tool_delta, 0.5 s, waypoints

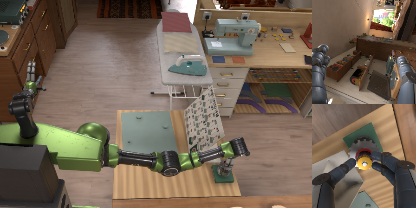R 492 1305 862, 0 100 -1, -30 -1 -95, 28, tips 0 -24 145, 12 21 146, -12 22 146. L -628 1083 1281, 3 -32 95, 1 95 32, 126, tips 0 75 145, 12 -74 147, -12 -74 147. Base. Camera 2203, 5 71 70, 100 -7 0

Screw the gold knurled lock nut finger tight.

R500500498502500453491t500504500i500493500m500499500 L500500501500500500500 B500500500
